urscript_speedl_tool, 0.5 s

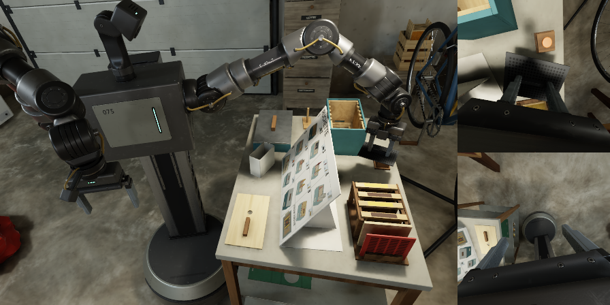R -349 536 472, 0 100 0, -100 0 -9, 110. L 464 716 803, 0 100 0, 81 0 -59, 49. Base. Camera 846, -7 64 77, 99 10 0

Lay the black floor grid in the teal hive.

speedl(in_tool([0.000, 0.000, 0.000, 0.00, 0.00, 0.00]), a=5) # right
rq_move(0) # right
speedl(in_tool([0.079, -0.085, -0.072, 0.00, 0.01, 0.66]), a=5) # left
rq_move(165) # left
set_base([0.000, 0.000, 0.000])
